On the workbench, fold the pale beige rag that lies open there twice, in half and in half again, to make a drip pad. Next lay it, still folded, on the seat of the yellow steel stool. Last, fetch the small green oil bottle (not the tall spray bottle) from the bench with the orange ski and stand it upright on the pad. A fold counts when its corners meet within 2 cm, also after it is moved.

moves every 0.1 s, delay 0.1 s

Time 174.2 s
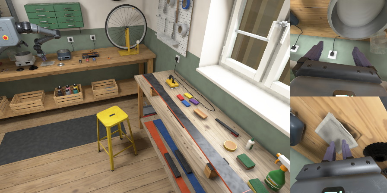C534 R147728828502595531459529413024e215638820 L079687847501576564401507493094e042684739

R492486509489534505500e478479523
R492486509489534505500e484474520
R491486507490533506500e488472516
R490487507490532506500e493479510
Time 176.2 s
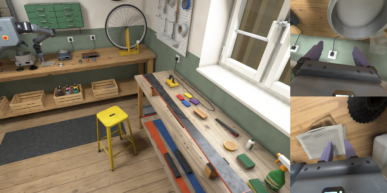C534 R132740831500600499403500475038e198638828 L079686847501576564401507493094e042684739

R500519500
R500515501
R500508500
hold
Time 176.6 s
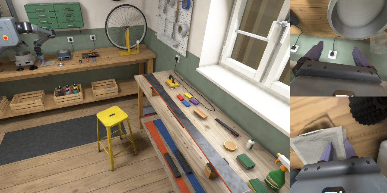C534 R132746831500600500403500475038e196640828 L079686847501576564401507493094e042684739

R500502500
hold
R500502500500500500496
hold
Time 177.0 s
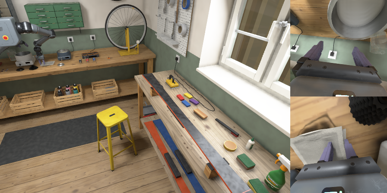C534 R132746831500600500403500475038e196640828 L079686847501576564401507493094e042684739

hold
hold
hold
R499502499500500501496
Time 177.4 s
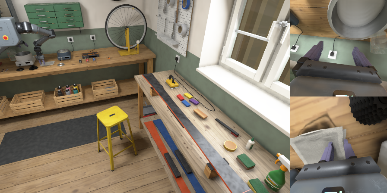C534 R132746831501600500403500475034e196640828 L079686847501576564401507493094e042684739

hold
R499502499500500501496
hold
R499502499500500500496
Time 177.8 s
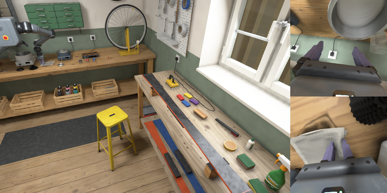C534 R133746831500600500403500475026e196640828 L079686847501576564401507493094e042684739

hold
R499502498499500501496
hold
R499502498500500501496
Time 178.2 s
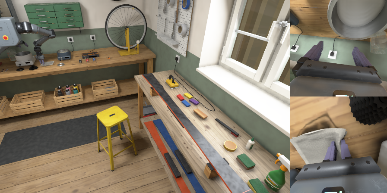C534 R133746831500600500403500475019e196640828 L079686847501576565401507493094e042684739

hold
R500502499499500500496
hold
R499502499500500501497
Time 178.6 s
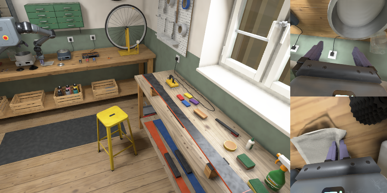C534 R132746831501600500403500475013e196640828 L079686847501576564401507493094e042684739

hold
R500502499500501500497
hold
hold
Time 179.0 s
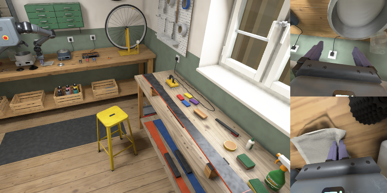C534 R132746831500600500403500476009e196640828 L079686847501576564401507493094e042684739

hold
hold
R501499499499500502500
R505491500498500505500
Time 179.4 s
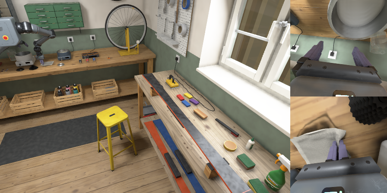C534 R132746831499600500403499475009e197640828 L079686847501576564401507493094e042684739

R513483502498500508500
R522476505497500513497
R529476507496500516500
R535484509495500516500
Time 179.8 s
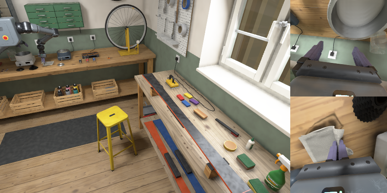C534 R141737833482598496405481476008e217632821 L079686847501576564401508493094e042684739

R535496509495500516500
R530508508496500516500e529491478
R524515505497500514500e516497486
R514516504498500511500
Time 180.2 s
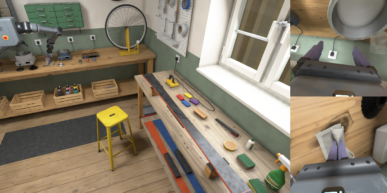C534 R155739836460591489412458478007e231628812 L079686847501576564401508493094e042684739

R507514502498500507500
R502507501499500503500
R500502500500500501500
hold
